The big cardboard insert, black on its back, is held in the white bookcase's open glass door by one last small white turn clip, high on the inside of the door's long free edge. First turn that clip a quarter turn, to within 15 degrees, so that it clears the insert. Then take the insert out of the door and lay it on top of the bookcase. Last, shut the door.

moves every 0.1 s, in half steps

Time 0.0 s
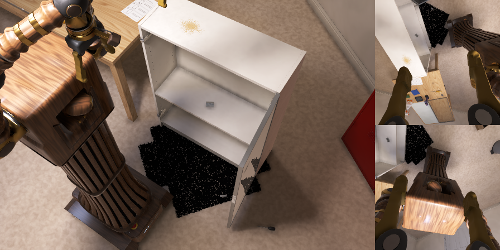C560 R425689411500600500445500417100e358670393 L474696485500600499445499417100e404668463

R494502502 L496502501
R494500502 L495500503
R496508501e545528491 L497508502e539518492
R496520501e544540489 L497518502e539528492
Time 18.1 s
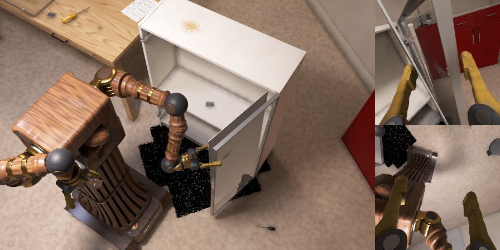C560 R402769351500600500445500417100e325734354 L513864427597500523523499403080e466797452

L479498515e490498482
L481498515e490498482
L481498515500500500500e488498479
L471498508e481500467
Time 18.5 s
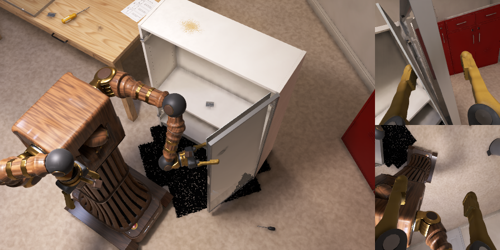C560 R402769351500600500445500417100e325734354 L510864429597500522522500403080e464795450

L461498500500502500500e475500457
L453498503500508500500e471492455
L452500514500516500500e471492459
L450500530500524500500e472486463
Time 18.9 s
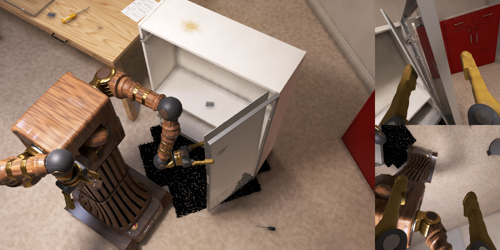C560 R402769351500600500445500417100e325734354 L504864429598500518518500402080e460792444

L453498540500528500500e471488466
L465498537500524500500e481494477
Le491502487
hold
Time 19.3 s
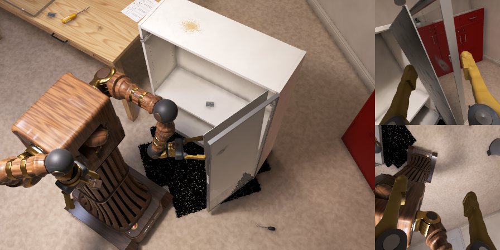C560 R402769351500600500445500417100e325734354 L498864435600500505505500400080e457790440

hold
hold
hold
L495498503500498500460e494504492
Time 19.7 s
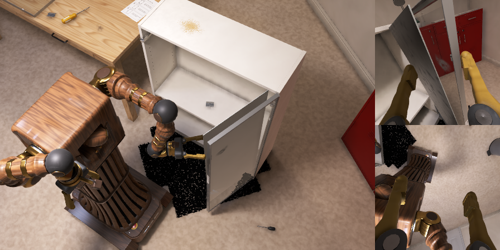C560 R402769351500600500445500417100e325734354 L498864435600500504504500400079e457790440

L495498506500498500460e488504486
L493498507500500500460e485502481
L491498509500500500461e486504483
L494500509e492506489
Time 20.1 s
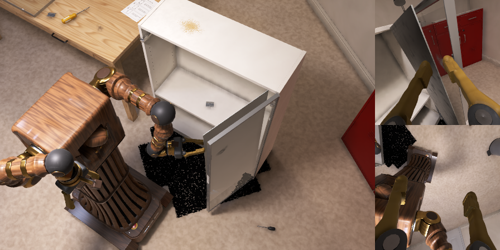C560 R402769351500600500445500417100e325734354 L497864436600500504504500400020e455789437

L497504510499498498500e497512492
L506510513496494498500e503520498
L516518516495490496500e503528493
L524532517495484496500e497540485
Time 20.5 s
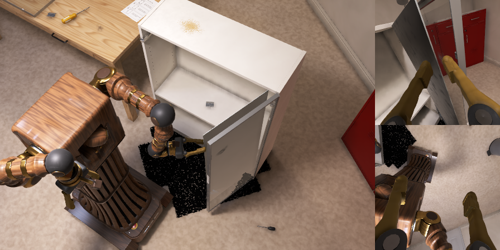C560 R402769351500600500445500417100e325734354 L499866437600499508508498400020e454791436

L528548515495478496500e500556486
L526572513494470499500
L524592510494464499500
L522610511496458501500
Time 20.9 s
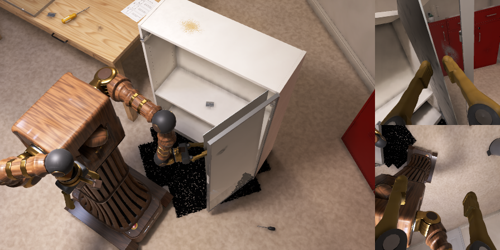C560 R402769351500600500445500417100e325734354 L504877439597498523523495403020e455801435

L520612511496458501500
L513584508498470501500
hold
L498516504498494501500
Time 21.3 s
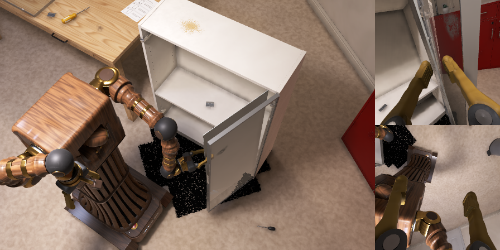C560 R402769351500600500445500417100e325734354 L506890440592498539538494408020e455816435

hold
L497500502
hold
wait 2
R497506502e536510492 L497506502e498522501
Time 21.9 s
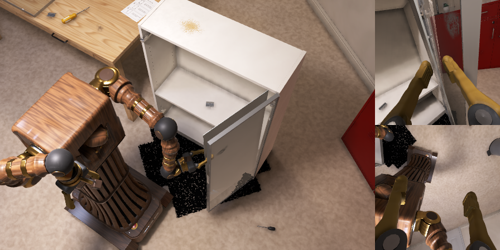C560 R402769351500600500445500417100e325734354 L506890440592499539539494408020e455816436

R497520502e536524492 L497518502e498534501
R497536502e536542492 L497536502e498552501
R497552502e535554490 L497552502e498568501
R497564502e534560489 L497564502e497580502
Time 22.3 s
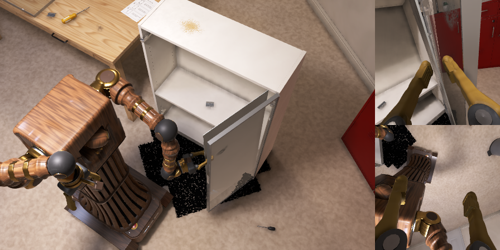C560 R402774351500600500445500417100e325739354 L506895440592499539539494408020e455821436

R497566502e534560489 L498566504e497582502
R497560502e535560490 L498558504e498574501
R496558501e535560490 L497556502e498572501
R497556502e536560492 L497554502e497570500
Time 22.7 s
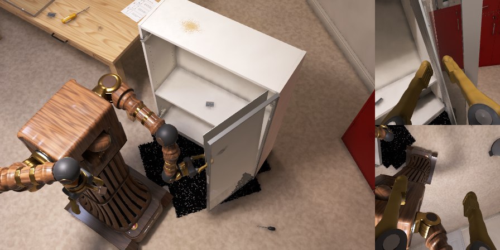C560 R402784351500600500445500417100e325748353 L506905440592498539539494408020e455831436

R497554502e536560492 L497554502e498570501
R497552502e536560492 L497552502e498568501
R497554502e536560492 L497554502e498570501
R497554502e536560492 L497552502e498568501
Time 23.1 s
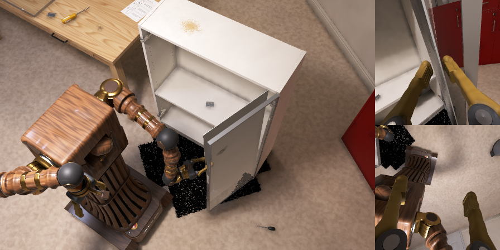C560 R402793351500600500445500417100e325756353 L506914440592499539539494408020e455840436

R497554502e536560492 L498552501e498568501
R497546502e537558494 L498544501e500560500
R497532502e538550495 L498532501e500548500
hold
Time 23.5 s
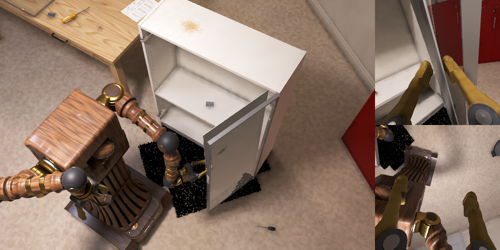C560 R402801351500600500445500417100e325765353 L506922440592499539539494408020e455848436

hold
hold
hold
L504520502500494500500
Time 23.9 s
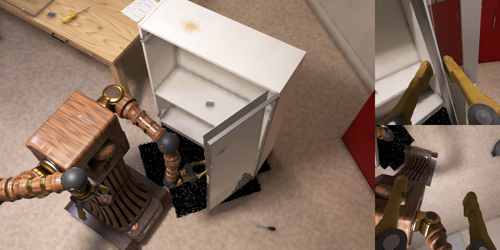C560 R402802351500600500445500417100e325767354 L506923440592499539539494408020e455849436

L511540502500490500500
L518558502500486500500
L521560502499486498500
L523558506497486500500
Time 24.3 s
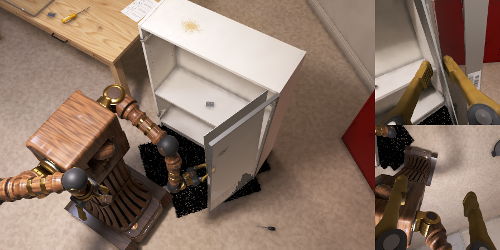C560 R402802351500600500445500417100e325767354 L509930439589498545545494411020e454857437

L524552510498486501500
L528544515498488501500
L529536517
L528524519500494500500
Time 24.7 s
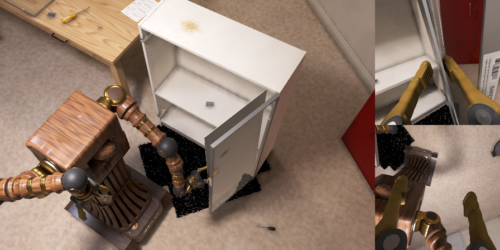C560 R402802351500600500445500417100e325767354 L513938441586498551551493414020e452867439

L527514520
L524506524
L524502524
hold
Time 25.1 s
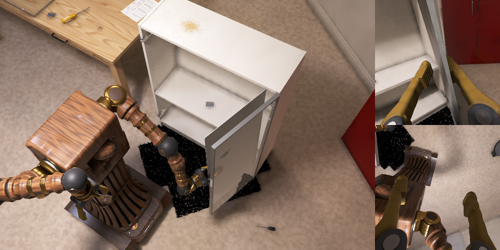C560 R402802351500600500445500417100e325767354 L518940444585498553552493415020e453871442

L508498511
hold
hold
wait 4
L497496502
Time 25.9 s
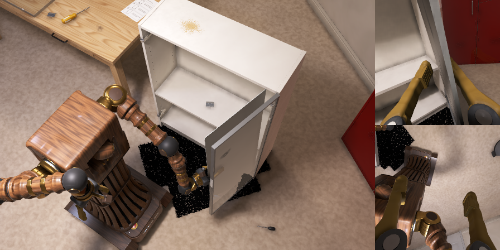C560 R402802351500600500445500417100e325767354 L520940445585498552552493415020e453871442

hold
hold
L497496502500500500480
hold
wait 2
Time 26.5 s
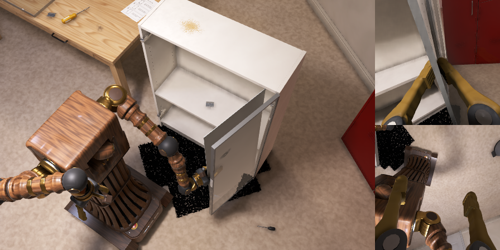C560 R402802351500600500445500417100e325767354 L520940445585498552552493415002e453871442

L495496503
L487494499503498493500
L478490496506498488500
L469486490510500483500
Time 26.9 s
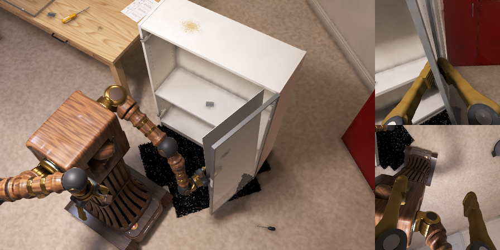C560 R402802351500600500445500417100e325767354 L518940444585495553553493415002e452872442

L465482488512500482500
L464480491510500483500
L464476494510500486500
L463474499508500490500
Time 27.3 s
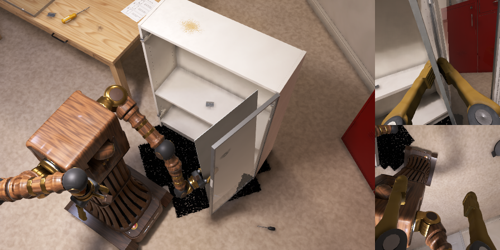C560 R402802351500600500445500417100e325767354 L513938442584485552552494415002e449876441

L461472503507500495500
L459470507506500498500
L457468508506498501500
L454464511504496502500
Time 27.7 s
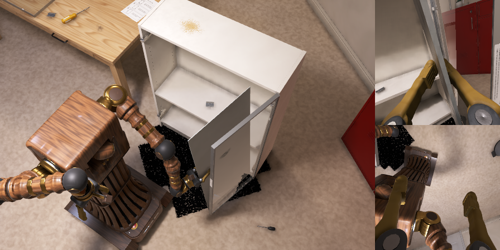C560 R402802351500600500445500417100e325767354 L507934443584483552552496415002e450872439

L448456512502496503500
L443450513502494506500e505452479
L442444514502494503500e494450470
L455456512503494500500e490470475
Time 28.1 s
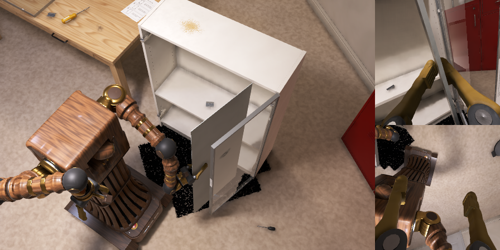C560 R402802351500600500445500417100e325767354 L500928444584487554554498416002e452862435

L473472507503496498500e489492484
L489486505e491508494
hold
hold
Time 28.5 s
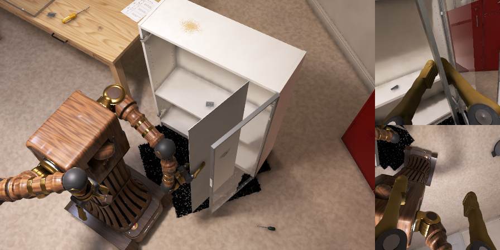C560 R402802351500600500445500417100e325767354 L497925445583487555555498417002e451858433

hold
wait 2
R497496502 L497492502502500496500
R497488502e534492493 L497484502e496504501
R497474502e534480493 L497470502e496490501
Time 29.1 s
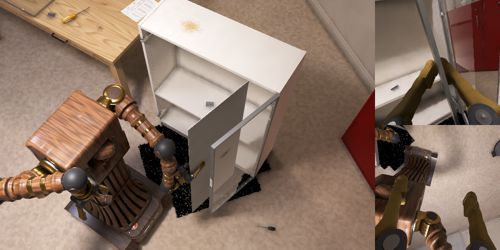C560 R402801351500600500445500417100e325766354 L497925445583487555555498417002e451858433

R497458502e534464493 L498454504503500498500e496474501
R495444503e534454493 L498440504e498460501
R497434502e535448495 L497430502e498450501
R497432502e535446495 L497428502e498448501
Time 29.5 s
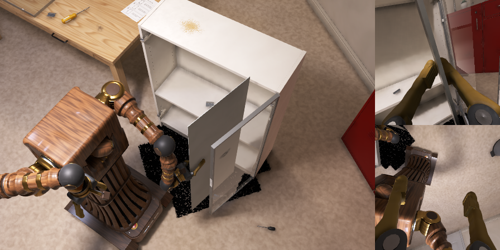C560 R402792351500600500445500417100e326759354 L497916445583487555555499416002e451850433

R496436501e535444495 L497432502e497452500
R494440502e534446493 L497438502e496456501
R494444502e533448491 L497442502e496462501
R495444503e536448492 L497442502502500496500e496462501
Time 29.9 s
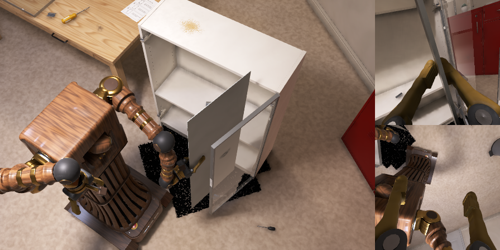C560 R402784351500600500445500417100e326750354 L497907445583487555555499416002e451840433

R497442502e536448492 L497442502e496460501
R497442502e536448492 L498440504e496458501
R497442502e536448492 L498440504e496458501
R497444502e536448492 L498442504e497458502
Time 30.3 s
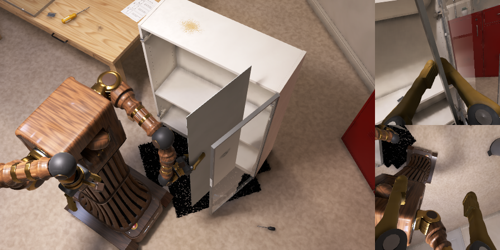C560 R402775351500600500445500417100e326742354 L497899445583486555555499416002e451832433

R497444502e536448492 L497440502e497458502
R497446502e536448489 L497442502e497460502
R495444503e536448489 L497440502e496458501
R494446502e536448489 L497442502e496460501
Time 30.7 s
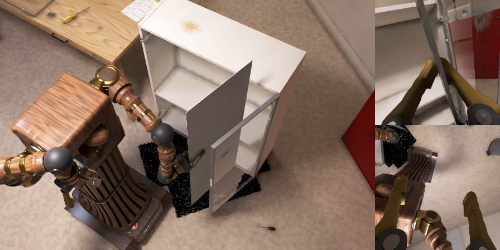C560 R402765351500600500445500417100e325733354 L497889445583486555555499416002e451823433

R494452502e534450489 L497450502e494468502
R497466502e534460489 L497464502e494482502
hold
R497492502
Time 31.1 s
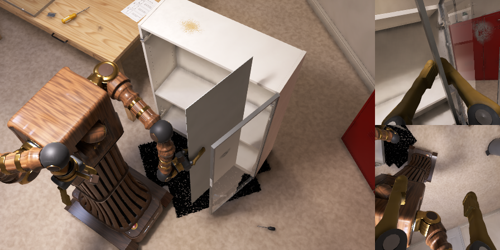C560 R402760351500600500445500417100e325725354 L497884445583486555555499416002e451817433

hold
hold
L501452502506486505500
L507408500511472512500
L512368499516462516500e506386488
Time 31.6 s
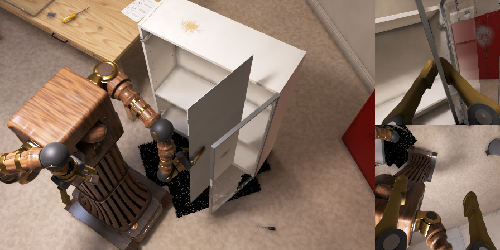C560 R402760351500600500445500417100e325725354 L497881444581487557557501418002e452812433

L510352500519462516500e502380489
L508346501521466517500e498384497
L511342502523470518500e488388496
L514344500527474520500e477396494
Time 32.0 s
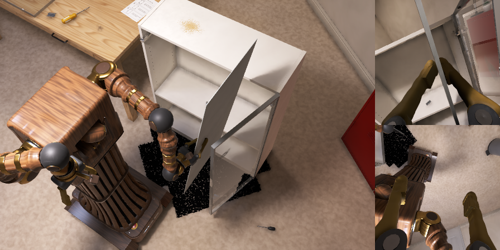C560 R402760351500600500445500417100e325725354 L500856444568490572573517433002e452790432

L519344496528480522500e473400500
L519348492533486526500
L520354491535488529500
L518366490536490534500
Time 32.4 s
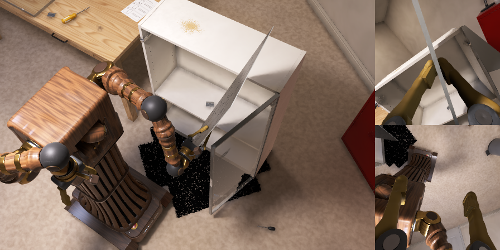C560 R402760351500600500445500417100e325725354 L503833443563488576574537444002e447771434

L513378491536490534500
L507390493537492535500
L504402495537492535500
L502412499538492537500
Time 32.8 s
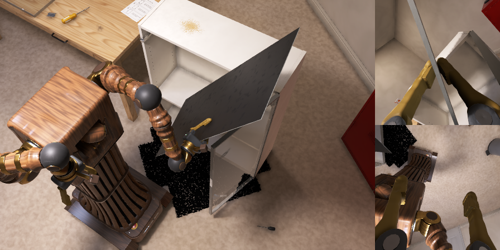C560 R402760351500600500445500417100e325725354 L505817441563487577568557454002e443759437

L500422503538490537500
L498432511540488536500
L498440518540486533500
L499450530541482530500e501508494
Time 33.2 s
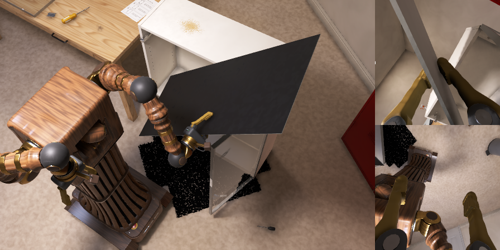C560 R402760351500600500445500417100e325725354 L506804442562484577554579473003e440753440

L500458539543480526500e496518481
L503470554544478521500e504530478
L507480569545476515500e519540482
L509494589546474509500
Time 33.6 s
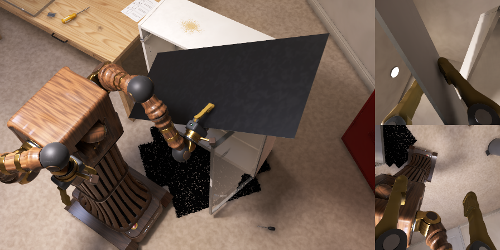C560 R402760351500600500445500417100e325725354 L507799448557476579546589494004e439752439

L511504607545474505500e545560491
L516516623539478504500e546564492
L519522635532484504500e549558504
L519528643520492508500
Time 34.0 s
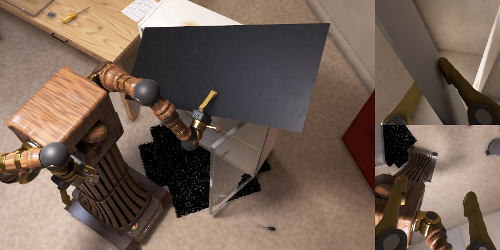C560 R402760351500600500445500417100e325725354 L510801467547459578542588522004e444757439

L520536647511500512500
L521544649503504518500
L518550648496508522500
L514552646494510523500
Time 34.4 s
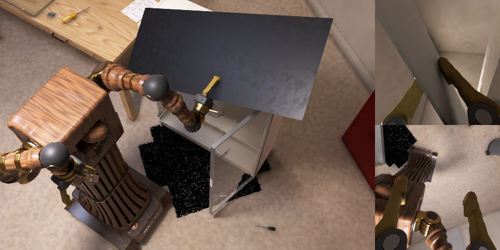C560 R402760351500600500445500417100e325725354 L513806486550459576536590525004e452759447

L510552647496512522500
L507552642498512521500
L503550637499512520500
L501550619498510518500
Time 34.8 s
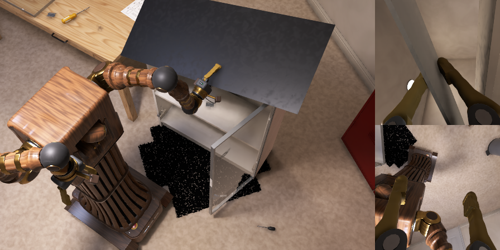C560 R402760351500600500445500417100e325725354 L516816511561468572525595520003e459761457

L498550602495508518500
L497552573489506520500
L496554547485504520500
L497554524482502523500
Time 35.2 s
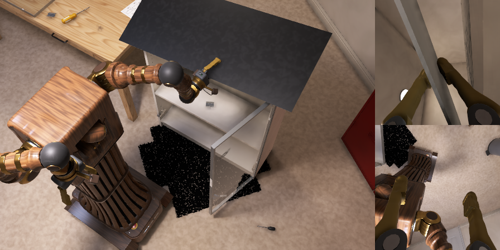C560 R402760351500600500445500417100e325725354 L516824524567480571514598514002e463764464

L498554511479502522500
L498550504481500521500
L497546502483500517500e505498518
L497536502486500512500e507502517
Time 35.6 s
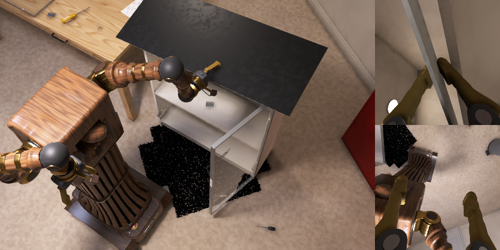C560 R402760351500600500445500417100e325725354 L516832526569495572503600503002e463762468

L497528502489502508500e507506510
L497516502
hold
hold
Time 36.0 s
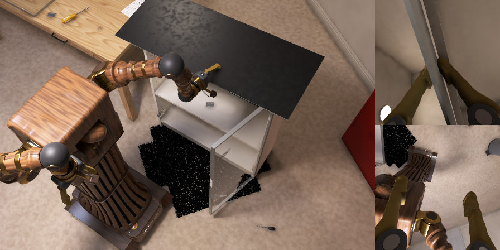C560 R402760351500600500445500417100e325725354 L516837526569505572497600497001e464761471

L497500502
hold
hold
L494498499500502500540
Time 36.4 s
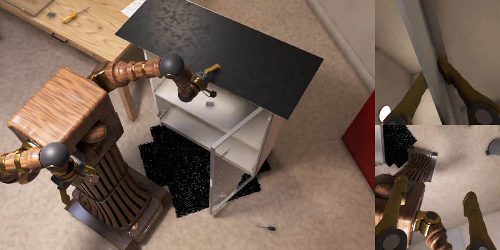C560 R402760351500600500445500417100e325725354 L516837525569505572496600496001e464761471

L492498499500500500540
L483498500502498499540
L472500510503496498540
L454500525505490497540
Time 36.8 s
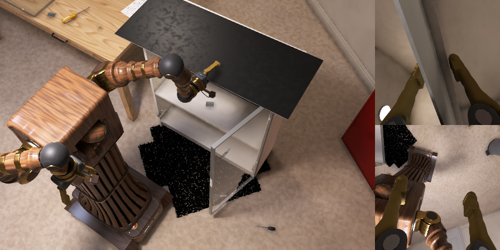C560 R402760351500600500445500417100e325725354 L514837525568505573496600496043e463761470

L439500538504484495537
L426500547504480495500
L423500551504480495500
L435500553505482497500
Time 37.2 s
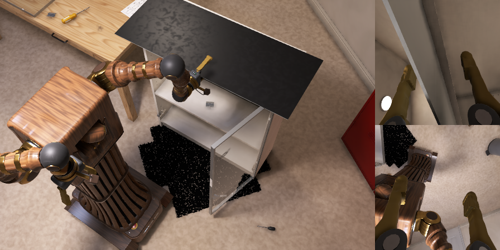C560 R402760351500600500445500417100e325725354 L504837531562502579499600498080e465763471

L453498555505484497500
L482498554
L505498553e510514522
L520498552e510512525
